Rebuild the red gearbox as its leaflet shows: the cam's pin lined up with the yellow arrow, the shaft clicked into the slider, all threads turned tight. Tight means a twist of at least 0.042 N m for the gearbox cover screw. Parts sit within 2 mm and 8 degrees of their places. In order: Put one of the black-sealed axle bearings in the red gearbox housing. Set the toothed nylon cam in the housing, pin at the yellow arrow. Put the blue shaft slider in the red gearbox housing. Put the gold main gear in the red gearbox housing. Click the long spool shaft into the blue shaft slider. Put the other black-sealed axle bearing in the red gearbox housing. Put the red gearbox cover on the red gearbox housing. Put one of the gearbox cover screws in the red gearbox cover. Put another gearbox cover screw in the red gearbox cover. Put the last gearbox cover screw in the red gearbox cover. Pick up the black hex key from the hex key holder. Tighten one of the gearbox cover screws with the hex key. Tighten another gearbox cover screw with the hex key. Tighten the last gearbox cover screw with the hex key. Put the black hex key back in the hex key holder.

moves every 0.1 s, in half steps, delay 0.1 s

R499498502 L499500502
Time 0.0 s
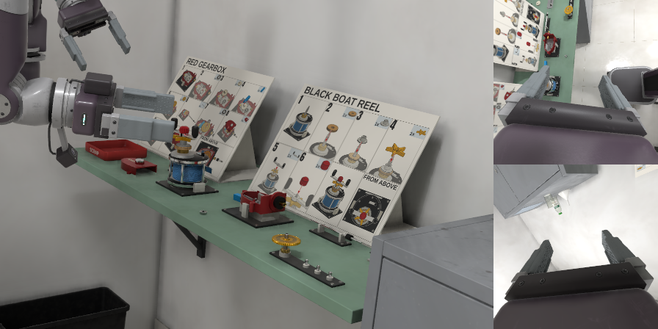C513 R479546517599508513489482598094e423473502 L428544662558573464422536449094e370442659

R499486502
R499468502
R506474494498504511500
R516502482496510528500
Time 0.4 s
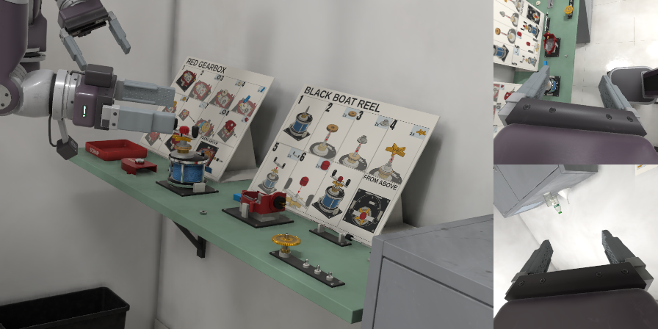C513 R479543517599509513489482598094e422470503 L428544662558573464422536449094e370442659

R519546469495520549500
R515588460496528566500
R501606461500534575500
R482604468503538578500
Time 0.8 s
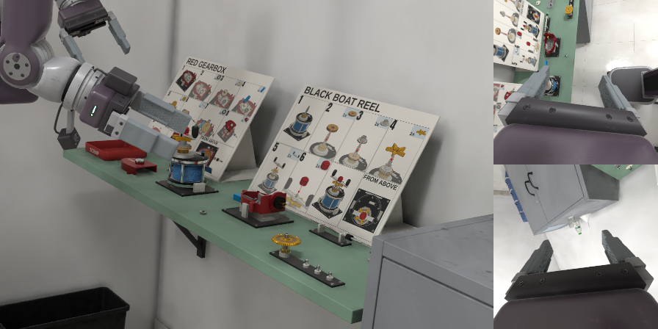C513 R482558509586551495515485598094e431459514 L428544662558573464422537449094e370442659

R460590489511542577500
R441574511516546576500
R430556544523546573500
R426538577530542573500
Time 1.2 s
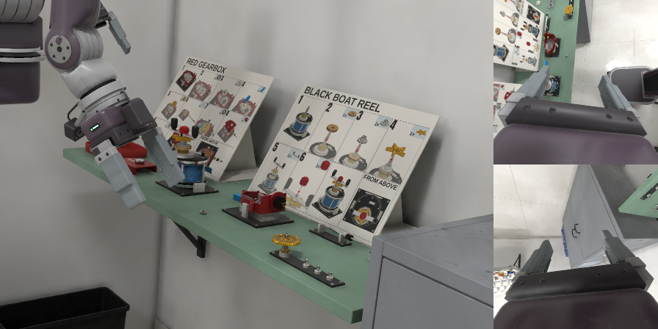C513 R472574511544588482549493587094e441454526 L428544662558573464422537449094e370442659

R427520605533526568500
R432504620532502562500e539476555 Le498500499
R447492604527490547500 L497498501
R464492569517490529500
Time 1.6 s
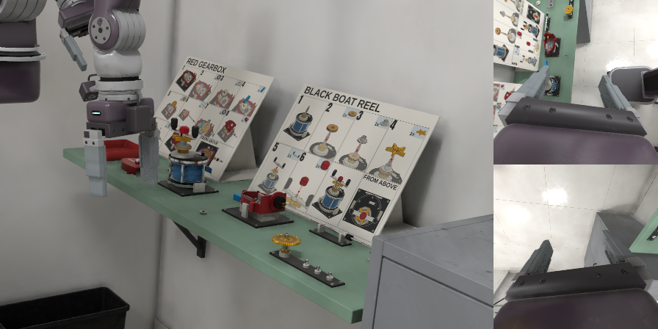C513 R458576532502600499557500582094e448449538 L428544663558573464422537449094e370442659

R475492543512494519500
R479492534509496515500
R479490534509498515500
R480490532508498514500
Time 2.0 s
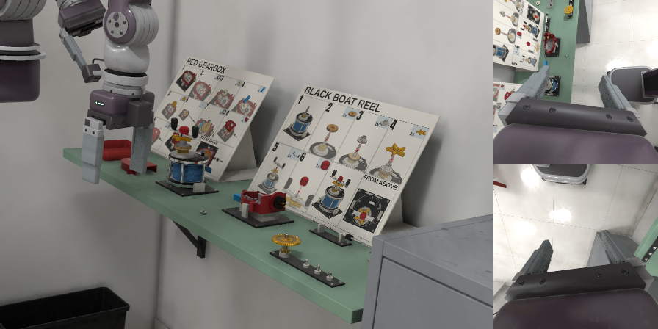C513 R454574540490599505555501584094e449448542 L428544662558573464422536449094e370442659

R480490532508496514500
R480484551511506516500
R479472586520528522500
R483462617525546525500
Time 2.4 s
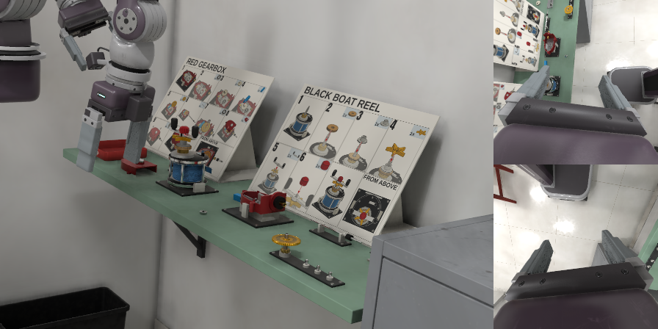C513 R449570552478597514561502580094e450446547 L428544662558573464422536449094e370442659

R496458632527552524500
R507456632531554519500
R518452629534552517500
R524450624536550513500
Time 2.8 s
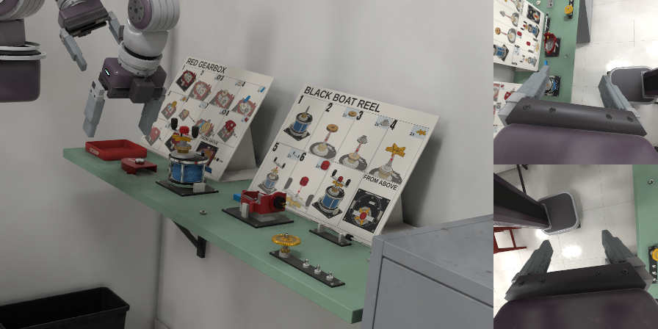C513 R450562579473588540585502552094e448444557 L428544663558573464422536449094e370442659

R528448617536546511500
R531448605532542508500
R532450588530536505500
R530456573528530504500
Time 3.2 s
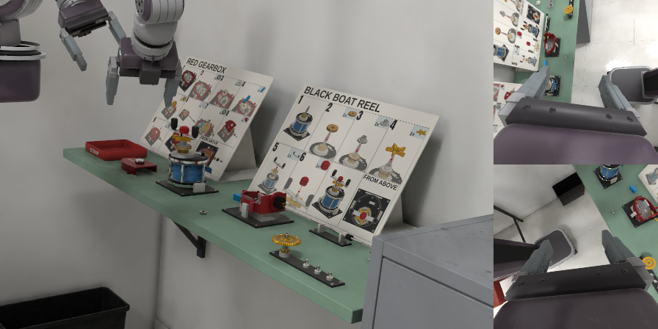C513 R455553599482576562596500528094e446442562 L428544663558573464422536449094e370442659

R526462556524524503500
R521470542518518502500
R515478528513514501500
R507486519509508501500
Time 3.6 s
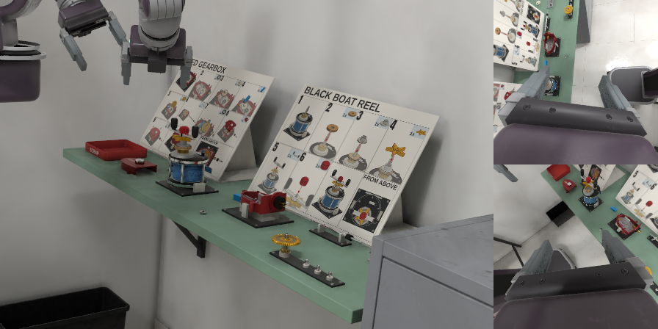C513 R461545611491566575599500512094e444442565 L428544663558573464422536449094e370442659

hold
hold
hold
hold
hold
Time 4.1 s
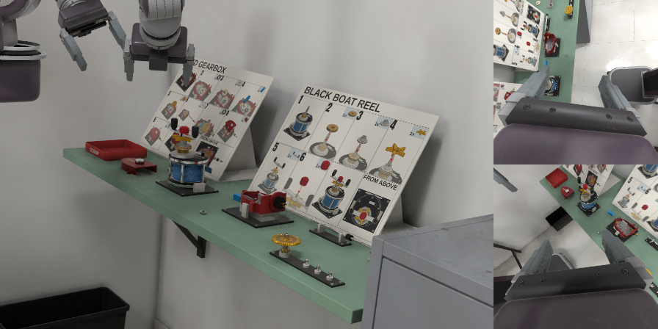C513 R461545612492564576599500510094e444442565 L428544663558573464422536449094e370442659

R497498498
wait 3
B502499500
B509495499
B519489497
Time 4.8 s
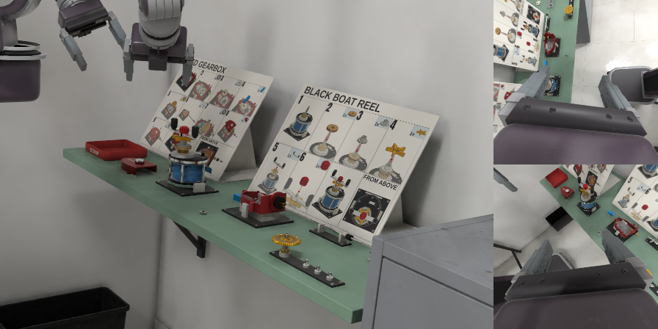C513 R461544612492564576599500510094e445442565 L428544663558573464422537449094e371442659

B530482495
B539476494
B547472494
B552468493
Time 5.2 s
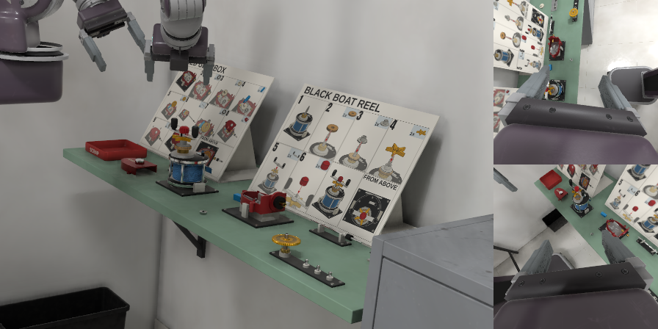C513 R477544614493564576600500509094e462442567 L444544664558573463422537450094e390442662

B556466492
B557465491
B557466492
B554468492
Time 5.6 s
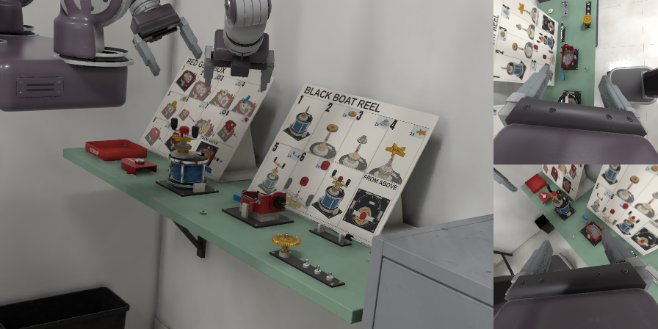C513 R501544615495564576600500507094e482442569 L470544667557573462420536452094e412442665

B549471493
B542475494
B533480495
B523486497
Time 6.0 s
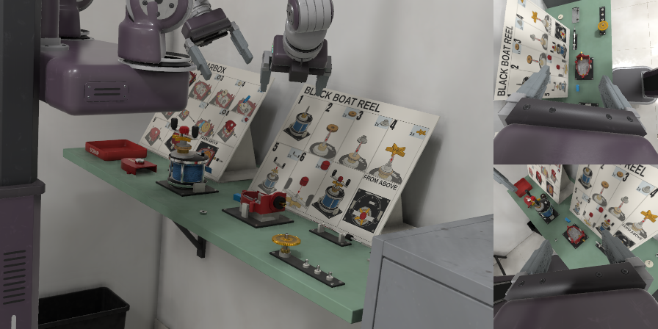C513 R529545616496564576600500505094e509442570 L498544669555573461419536453094e441442668

B512493498
hold
hold
hold
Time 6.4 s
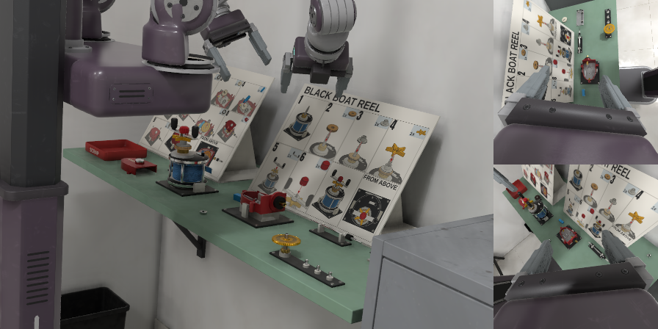C513 R533544616497564576600500504094e512441570 L503544669555573461419536454094e444442669

hold
hold
hold
hold
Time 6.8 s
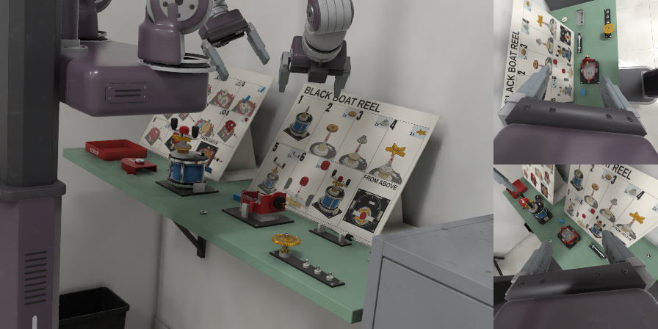C513 R533545617497564576600500504094e513442571 L503544669555573461419536454094e445442669

hold
L496500500
R498508499e500510500 L498508499e500510500
R500524500e500526500 L500524500e500526500
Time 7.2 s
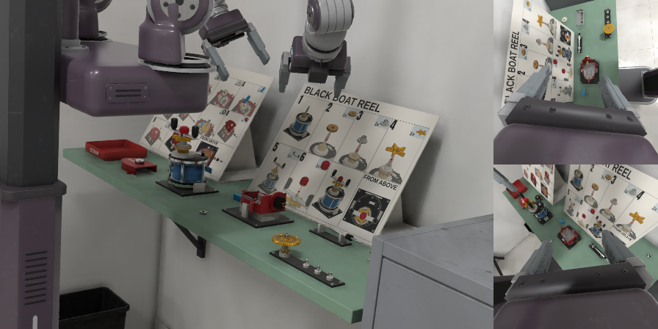C513 R533545616497564576600500504094e513442571 L503544669556573461419536454094e445443669

R498540499e502542501 L498540499e500540500
R497550501e506550501 L498550499e503548504
R497552501e507552499 L498552499e504550505
R498550499e504550500 L498550499e504548502
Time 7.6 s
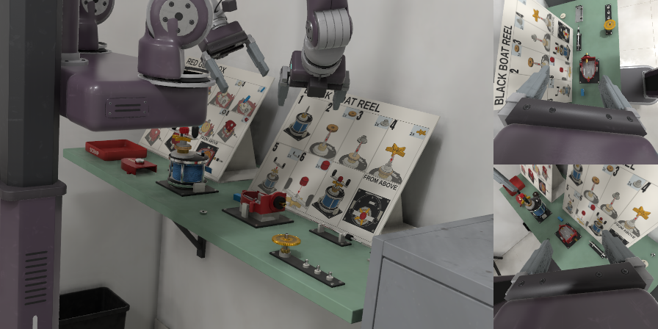C513 R533554617497564576600500504094e514452571 L503554669556573460419536454094e446453670

R498546499e503548499 L497546501e500548500
R498542499e498544499 L497542501e498544499
R496540498e496542500 L498538499e496542498
R498530499e488536501 L496532498e494538494
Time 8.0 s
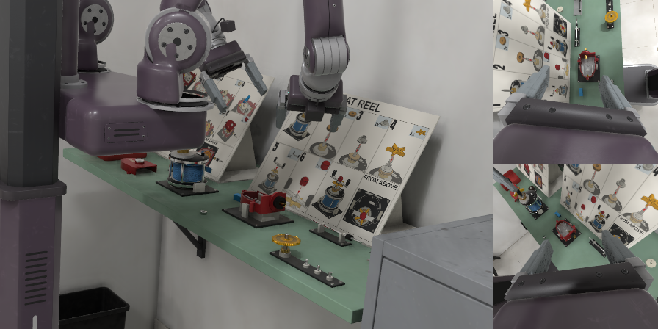C513 R533563617497564576600500504094e514460571 L503562669556573460419536454094e446460670

R498516499e488522501 L496518498e494524494
hold
hold
hold
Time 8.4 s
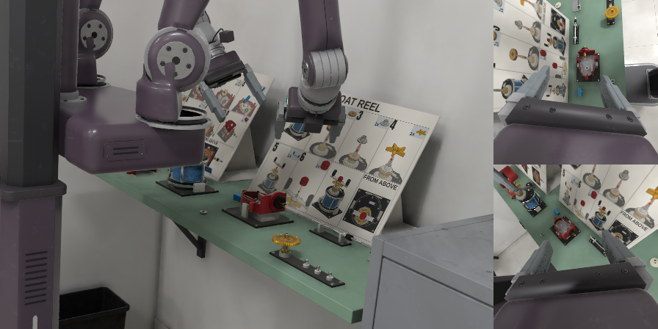C513 R533567616497564576600500504094e512464570 L503567669556573461419536454094e445465669

hold
R480510507493490505460 L497500514494488503500
R459524517485480510460 L493502530487476507500
R439536524478468515460 L488504548480462512500
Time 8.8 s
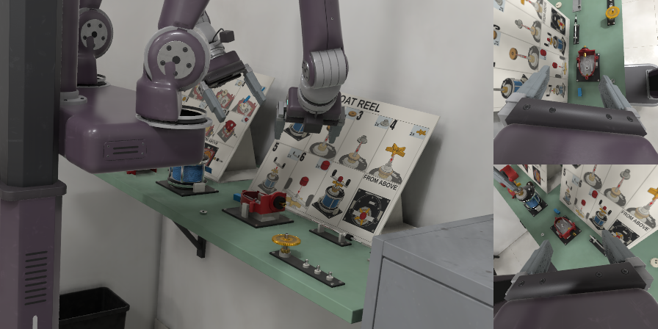C513 R532568617494566575600502507083e513464571 L503567670556573461420535451094e445465670

R425546525471458516479 L486508559476452514500
R414558520459448512500 L485508562474450515500
R412566516450442505500 L486506560473452513500
R423570515447436494500 L487504550476458510500
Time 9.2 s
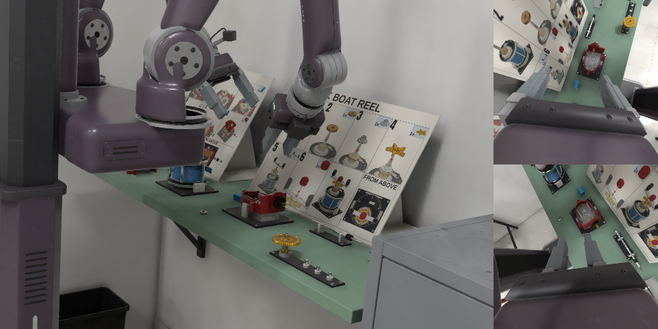C513 R514580622464580548591518538033e516468589 L500568683561572468441515421094e443467677

R438568521450434480500 L490504540483466507500
R451564540460432465500 L492502527486478504500
R452560563473432453500 L495500518492486502500
R448550583491438454500 L495500509496492503500
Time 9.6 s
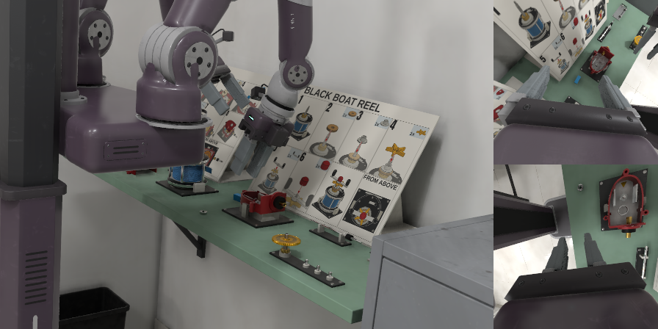C513 R502595628470595500568522570033e505474615 L498569690565571472459501409094e442468680

R442538591505444462500
R438528580513456473500 L499498497
R441522566514466483500
R457526545512478491500
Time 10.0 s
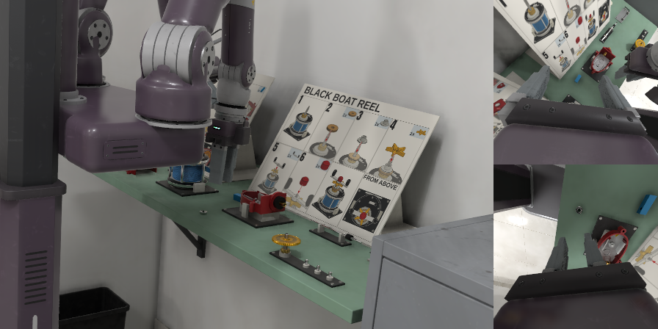C513 R490603645497600495541506591033e486479629 L498570692565571473461500408094e442468680

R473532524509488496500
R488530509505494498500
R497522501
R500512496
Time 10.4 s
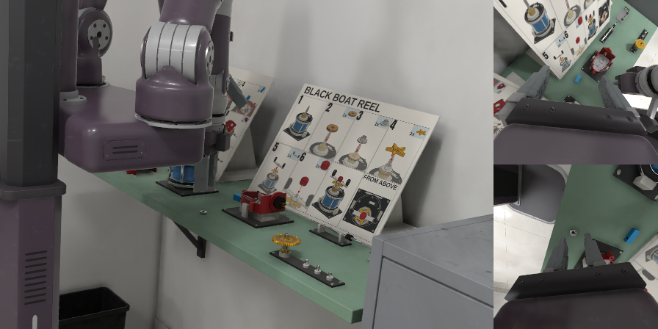C513 R485609650500600500532500595033e483485633 L498570692565571473461500408094e442468680

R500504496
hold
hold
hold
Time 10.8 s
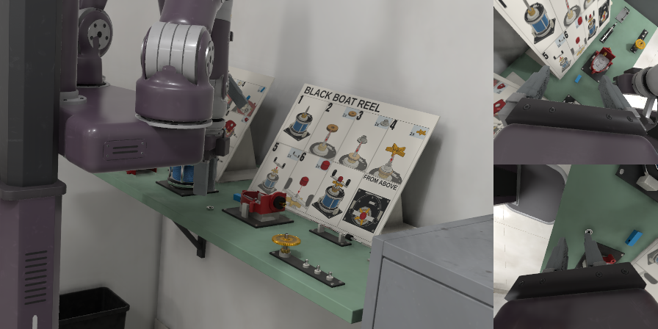C513 R485611650500600500532500595033e483485634 L498570691565571473461500408094e442468680

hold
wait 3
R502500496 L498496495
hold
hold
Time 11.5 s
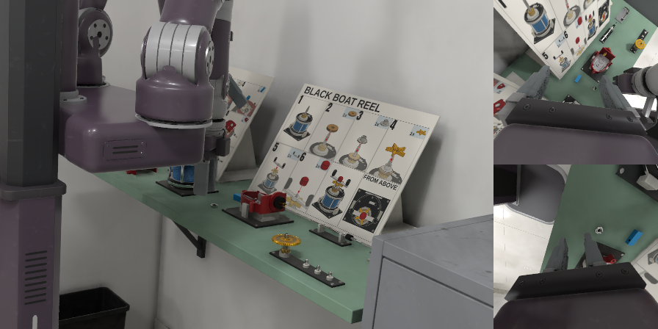C513 R485611650500600500533500595033e483485634 L498569691565571473461500408094e441467680

hold
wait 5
R508498515500490500500
R515498535500478500500
R519498544500472500500
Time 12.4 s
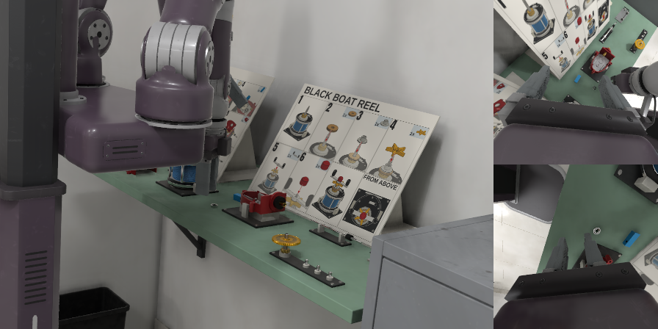C513 R487611653500600500525500597033e484486634 L498569691565571473461500408094e441467680

R519498544500472500500
R514498533500478500500
R509498521500484500500
R504498509
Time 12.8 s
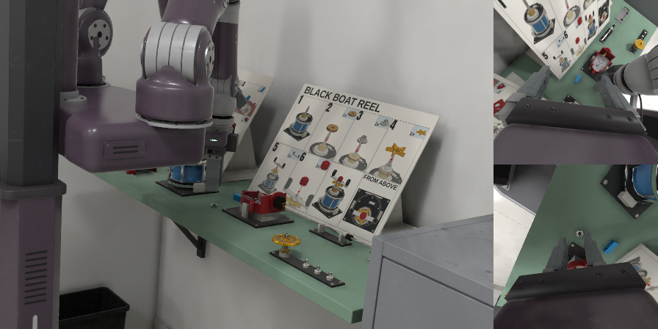C513 R490611661499600499509501600033e486488636 L498569691565571473461500408094e441467680

R503498504
hold
hold
R499498497500498500500
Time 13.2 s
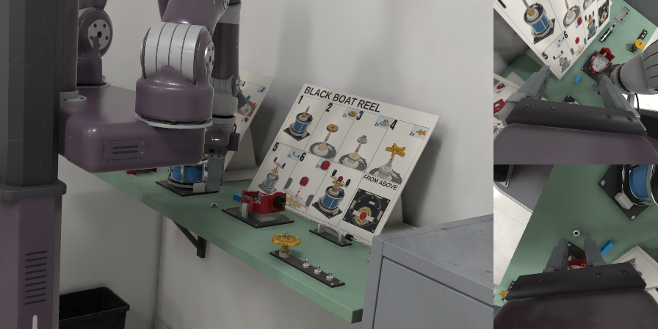C513 R490611662500600500508501600033e486489636 L498569691565571473461500408094e441467680

hold
hold
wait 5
R498512499501500498493
R497526501
